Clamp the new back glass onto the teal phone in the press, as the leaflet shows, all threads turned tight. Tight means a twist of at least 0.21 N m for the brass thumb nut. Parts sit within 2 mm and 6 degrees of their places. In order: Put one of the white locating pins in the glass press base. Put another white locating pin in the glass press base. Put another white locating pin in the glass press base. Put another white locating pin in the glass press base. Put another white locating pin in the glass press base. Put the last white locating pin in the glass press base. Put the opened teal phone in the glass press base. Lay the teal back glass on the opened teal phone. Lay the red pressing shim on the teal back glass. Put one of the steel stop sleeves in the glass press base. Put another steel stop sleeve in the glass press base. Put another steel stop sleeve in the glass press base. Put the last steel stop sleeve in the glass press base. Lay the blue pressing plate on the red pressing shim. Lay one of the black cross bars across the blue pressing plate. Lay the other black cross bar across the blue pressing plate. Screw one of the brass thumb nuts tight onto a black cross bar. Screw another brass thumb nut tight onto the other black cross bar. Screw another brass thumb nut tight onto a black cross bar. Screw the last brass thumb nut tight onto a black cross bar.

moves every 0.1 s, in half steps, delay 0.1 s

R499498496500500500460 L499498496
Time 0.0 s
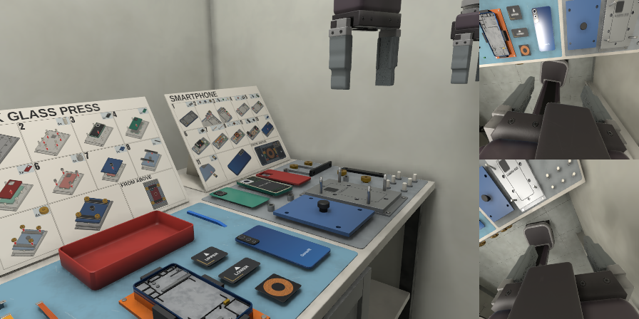C514 R620510435500600499584500554094e625403385 L547507385500600499584501554094e549401334

R493500485500500500460
R485506469500500500460
R473512445500500500465
R462516425
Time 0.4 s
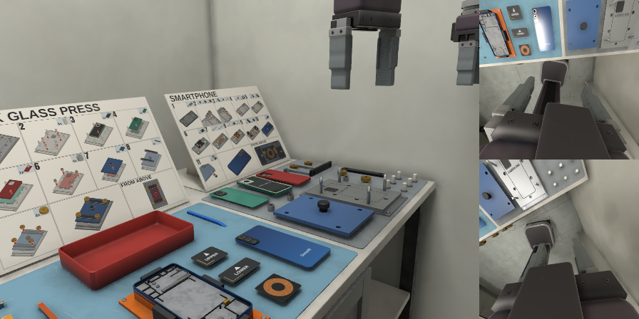C514 R618511431500600499584500554037e625403384 L547507385500600499584501554094e549401334

R456518412
R453520407501500502500
R451522406
R454522406
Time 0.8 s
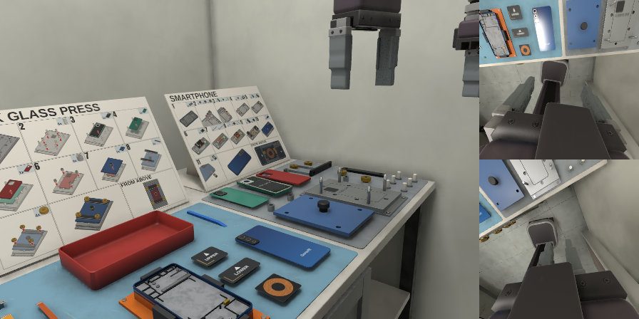C514 R609515412500600500584500554026e620399376 L547507385500600499584501554094e549401334

R460518416
R466514433
R477510456
R491504479
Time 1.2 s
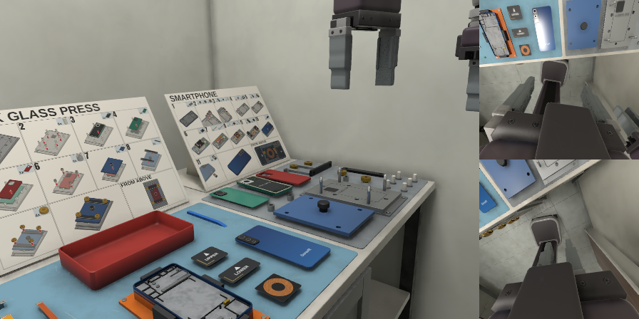C514 R601519397501600500584499554026e614398370 L547507385500600499584501554094e549401334

hold
hold
hold
hold
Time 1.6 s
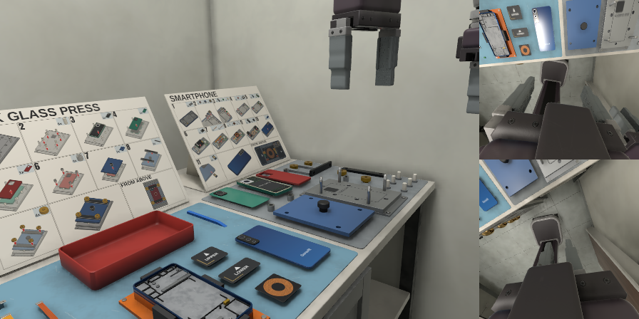C514 R601520395500600500584500554026e613398370 L547507385500600499584501554094e549401334

hold
R499496496
hold
hold
R499498496
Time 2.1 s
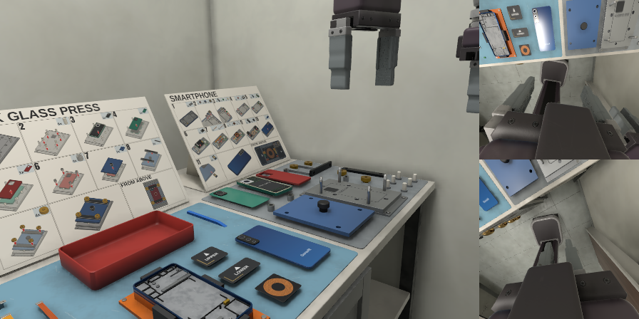C514 R601519395500600500584500554026e613398369 L547507385500600499584501554094e549401334

B502497502
B506490506
B513481511
B520472516
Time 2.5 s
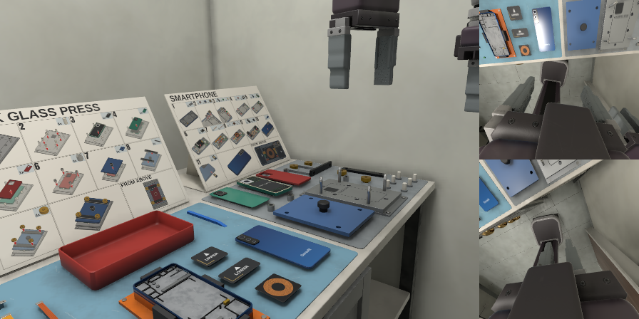C514 R600519397500600500583500555026e614398371 L546507386500600499583500555094e549401336

B525464521
R503502510500500500500 B530457525
B534451528
B537448531
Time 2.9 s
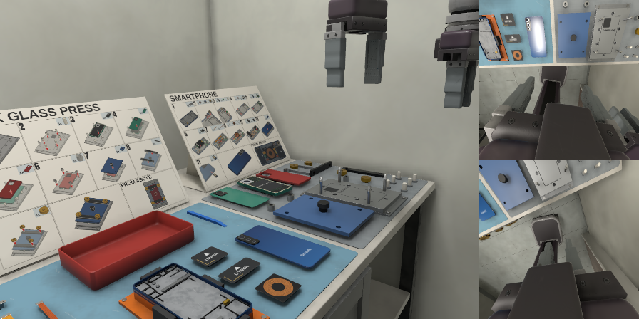C514 R601519416500600500580500561026e616398389 L548507402500600499580501560094e553401350

B538446532
B539446532
B537447531
B535450529
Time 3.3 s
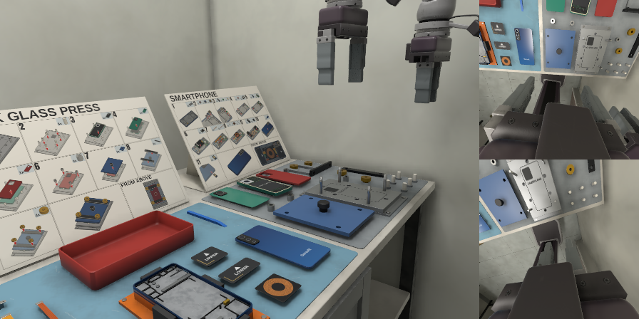C514 R600519443500600500573500568026e617398416 L548507424500600499573501568094e558401371

B531456526
B527462523
L498498491 B521470518
B515478513
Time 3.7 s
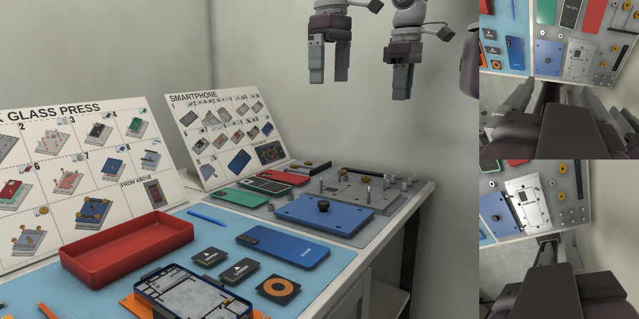C514 R597519464500600500568500573026e616398439 L547507441500600499568501573094e561401390

B508488507
hold
hold
hold
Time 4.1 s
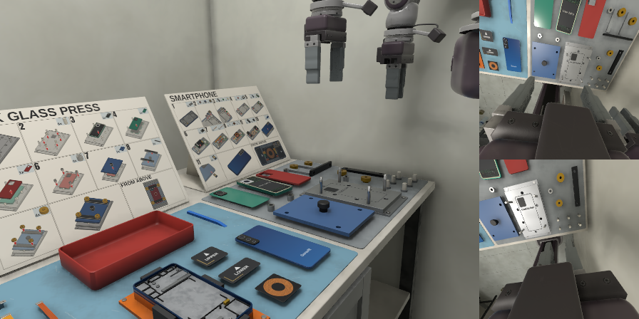C514 R596519468500600500567500574026e615398446 L546507444500600499567501574094e562401395

hold
hold
hold
R502504499e500506500 L502504499e500506500
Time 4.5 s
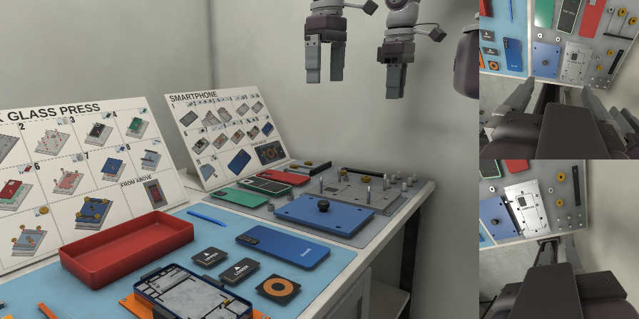C514 R596519468500600500567500574026e615398446 L546507444500600499567501574094e562402396

R501516494e500518500 L501516494e500518500
R501530494e500532500 L501530494e500532500
R499542496e497542503 L501542494e498542501
R500552497e494550508 L500552497e497548505
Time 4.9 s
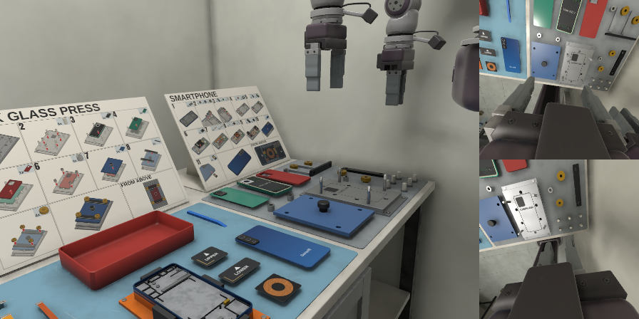C514 R596524468500600500567500574026e615402446 L546512444500600499567501574094e562405396

R502548499e497546505 L500548500e498546504
R502540499e500542500 L502542499e500542500
R502536496e503540497 L502538496e502540499
R502538496e502542499 L501538494e500542500
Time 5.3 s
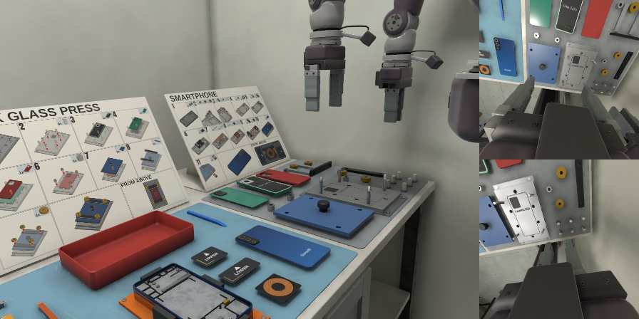C514 R596535468500600500567500574026e614412447 L546523444500600499567501574094e561415397

R500540497e498542501 L501540494e500542500
R499540498e500542500 L500540497e500542500
R499540498e500542500 L500540500e500544500
R500542497e500544500 L502542499e500544500
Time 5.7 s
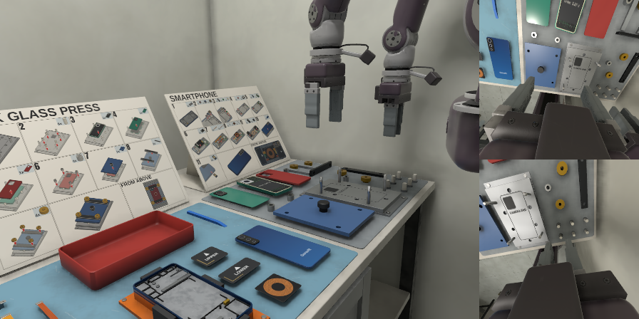C514 R596544468500600500567500574026e614421447 L546531444500600499567501574094e561424397

R502540496e502542499 L500540497e500542500
R502532496e505536496 L500532497e500538497
R500518497e506526492 L500518497e501528494
hold
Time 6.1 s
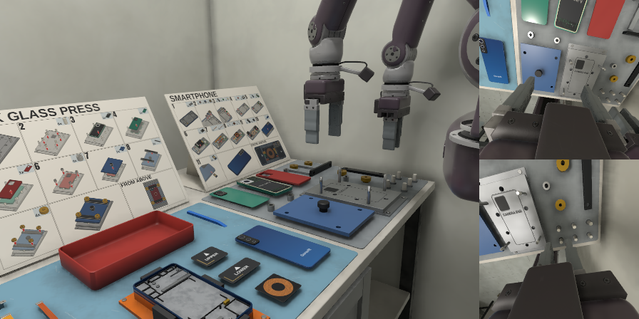C514 R596552468500600500567500574026e614429447 L546540444500600499567501574094e561433396

hold
hold
hold
R502500499
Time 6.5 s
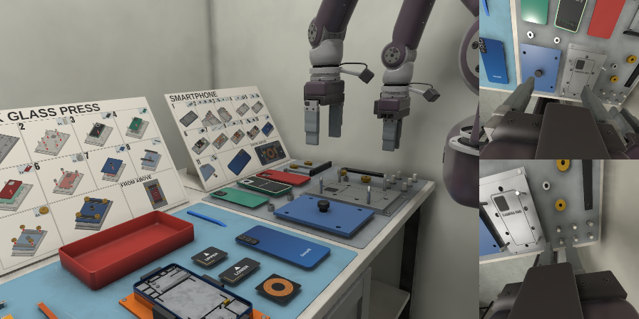C514 R596552468500600500567500574026e615431446 L546540444500600499567501574094e562434396

R502506499 L498494491
R500524497 L489484480
R499540498500498500500 L478476464
R499550498 L462476441
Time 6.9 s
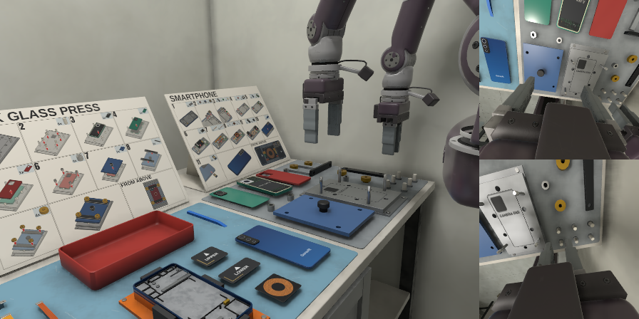C514 R596556468500600500567500575026e614432448 L545538441500600499567501574094e561433394

R499550498 L448480424
R500540497 L443484415
R500528497 L442488410
R502518496 L441492409498498501500
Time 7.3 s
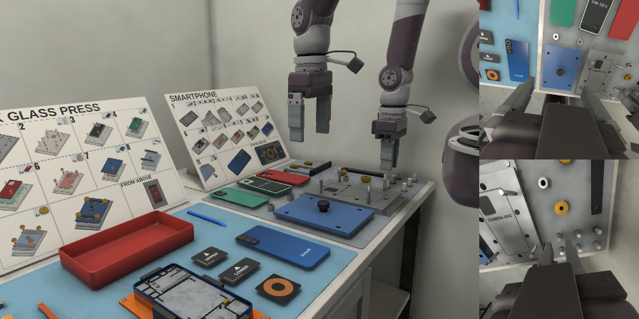C514 R595566468500600500566500575026e608440454 L534534426501600500567500574094e558427384

R500510497 L441494409
R502504499 L441498409
L439500410
L439500410
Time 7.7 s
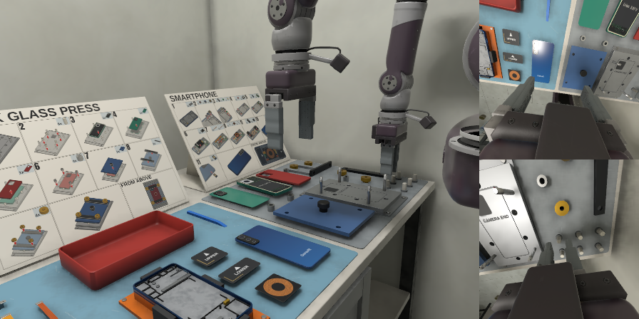C514 R596568468500600500566500575026e607442455 L521533407501600500566499575094e554424373

L439504410
L442506413
L447508419500498503500
R500500500 L455510429
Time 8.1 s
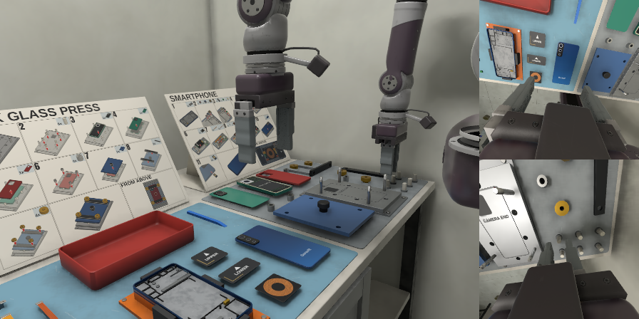C514 R596568468500600500566500575026e607442455 L508534389501600501566499575094e548424365

L463512442
L474512459
R502498499 L483512473
L489510483
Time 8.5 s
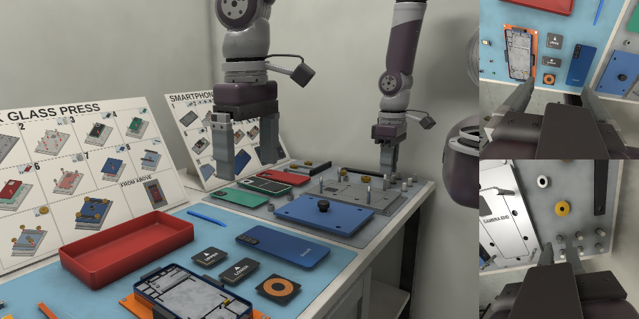C514 R595568468500600500566500575026e607443456 L501537378501600501566499575094e543425361

L495506491
L501504494
hold
hold
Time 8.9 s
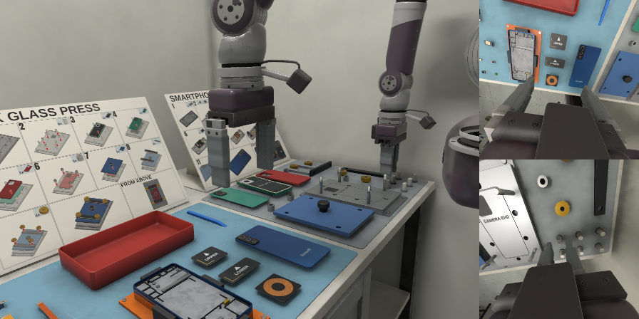C514 R595568468500600500566500575026e607442455 L500538377500600501566499575094e541426360

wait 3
R503500500
R504500502 L504498499
hold
hold
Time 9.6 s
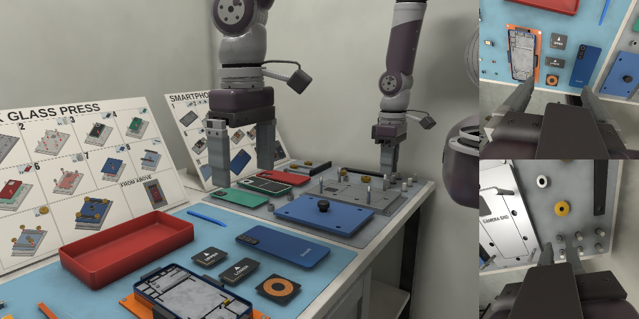C514 R595568468500600500566500575026e607443456 L500538376500600500566500575094e541426360

L502498499
hold
R502506499500498500500
R502516496
R502524496
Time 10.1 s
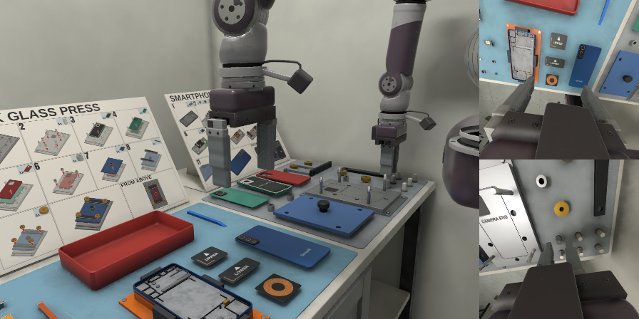C514 R596569468500600500566500576026e606443456 L500538376500600500566500575094e541426360

R502530499
R503524500
R502516499e498518501 Le500498500
R502508499
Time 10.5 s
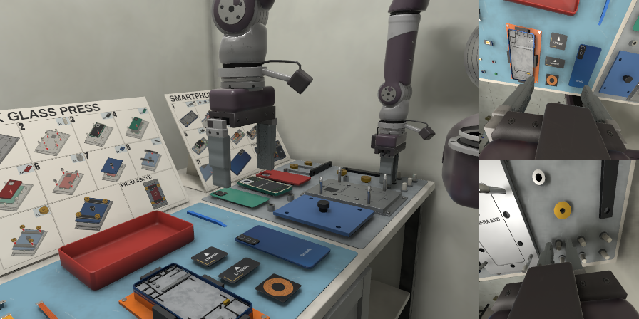C514 R596575468500600500566500576026e604448459 L500538377500600500566500575094e541426360

hold
L502498499
hold
R502500499500500500481
hold
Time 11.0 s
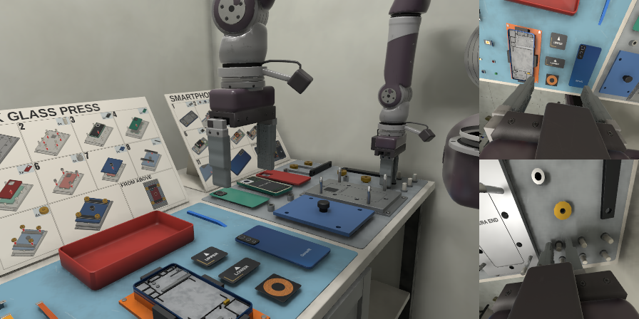C514 R596576468500600500566500576026e604449458 L500538377500600500566500575094e541426360

R502498499
hold
hold
R502488499500500500497
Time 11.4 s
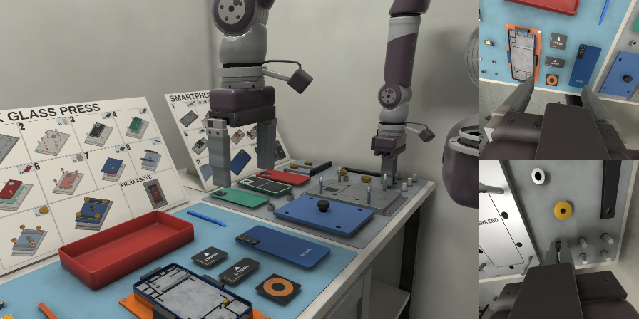C514 R596576468500600500565500576009e604449458 L500538377500600500566500575094e541426360

R502474499
R494454492
R483440483
R467438465
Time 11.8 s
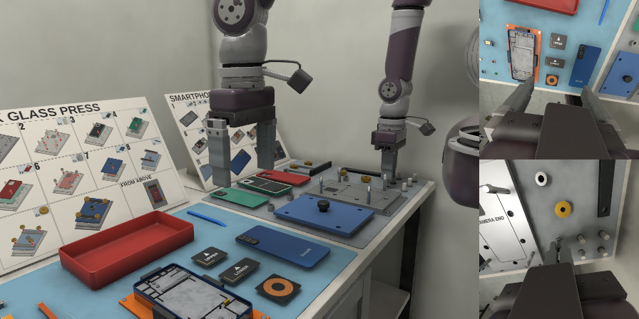C514 R595570467500600500565500576009e606445455 L500538377500600500566500575094e541426360

R448444449
R434460438498500501500
R426478434
R426496434
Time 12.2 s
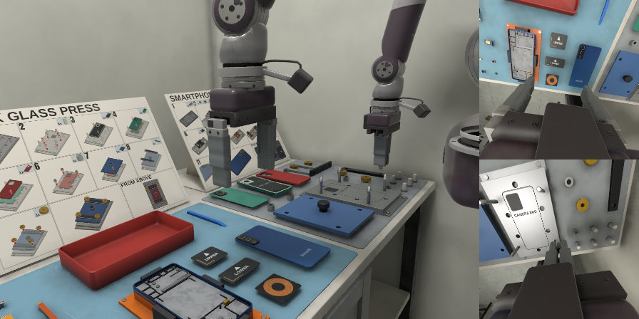C514 R585559458500600501565499576009e605436443 L500538376500600500566500575094e541426360

R431514435
R443526446
R457534460
R474534475
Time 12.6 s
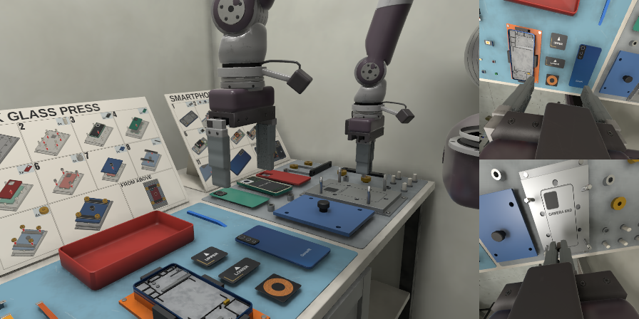C514 R570561445501600501565499576009e596439435 L500538376500600500566500575094e541426361

R487532485
R496524493
R499516496
hold
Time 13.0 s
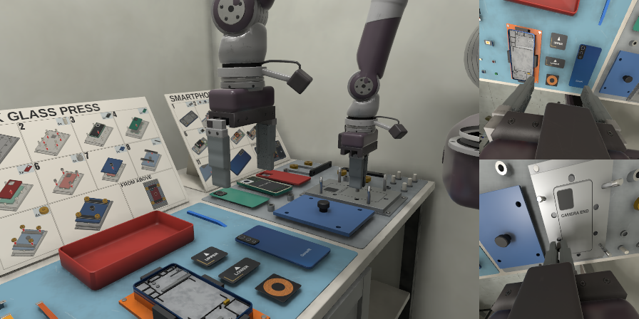C514 R566568442500600500566499576009e590445434 L500538376500600500566500575094e541426360

R502502499
hold
hold
hold
hold
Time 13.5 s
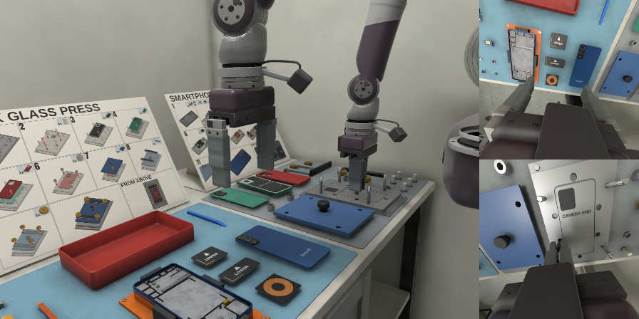C514 R566569441500600500565500576009e589446434 L500538376500600500566500575094e541426360

hold
R504508502
R505516503
R504514502
R503508500
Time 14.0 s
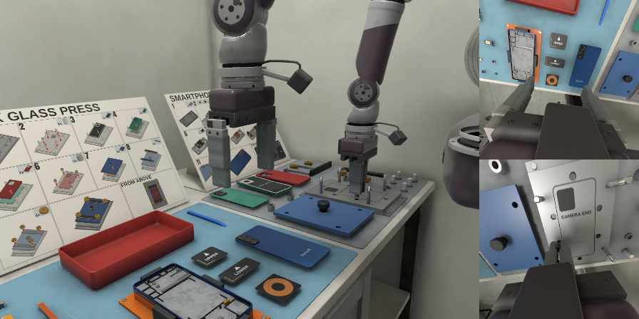C514 R567572442500600500566500576009e588447435 L500538376500600500566500575094e541426360

R502504499
R503504500
R503508500
R503512500
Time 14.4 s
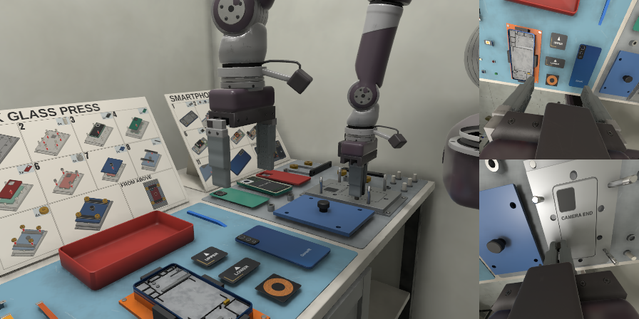C514 R566573442500600500565500576009e587448435 L500538376500600500566500575094e541426360

R503512500
R503506500
R503502500
hold
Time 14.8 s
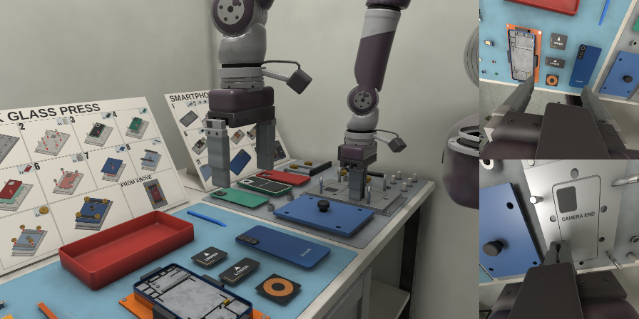C514 R566575442500600500565500576009e586450435 L500538376500600500566500575094e541426360

hold
hold
R503500500500500500517
hold
hold
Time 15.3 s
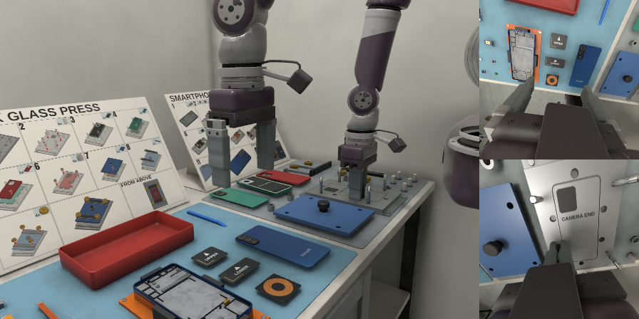C514 R567575442500600500565500576021e586450436 L500538376500600500566500575094e541426360

hold
R502494499
R502474499
R507454502
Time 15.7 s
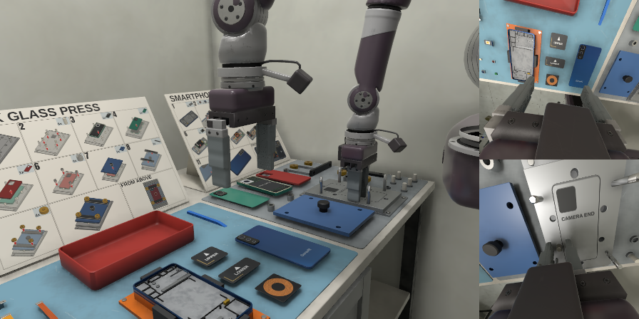C514 R567574442500600500565500576026e586450435 L500538376500600500566500575094e541426360

R527438511
R550434524
R576452539
R595476549
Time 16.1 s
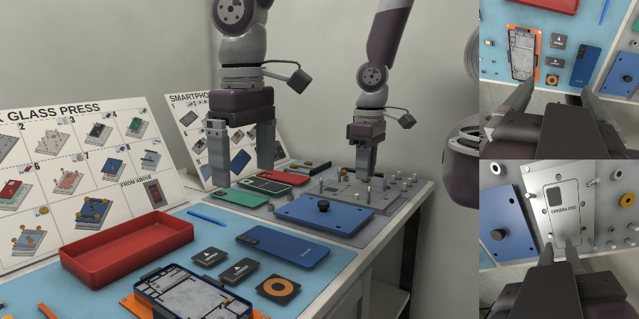C514 R573562445499600500565500576026e596440435 L500538376500600500566499575094e541426360

R603494553
R601508551
R589518543
R576526536
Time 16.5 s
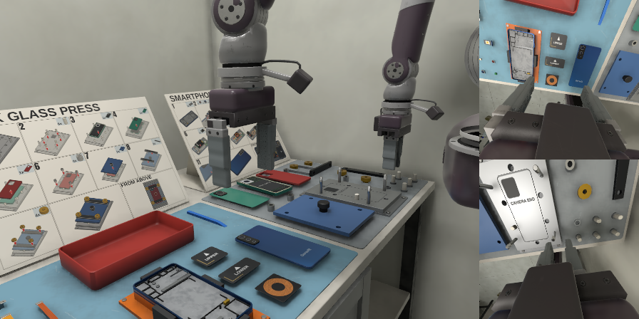C514 R594561456499600499565501576026e608436443 L500538377500600500566500575094e541426360

R554530525
R537530517e507526525 Le499500498
R522526508e501522517
R511518501502502499500e498518510 Le500502500
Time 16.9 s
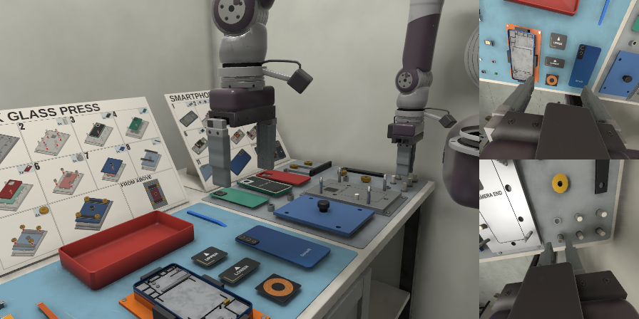C514 R603567461500600499565501576026e612440450 L500538377500600500566500575094e541426360

R504510499e495508504
R503504500e502506499 Le498500501
hold
hold
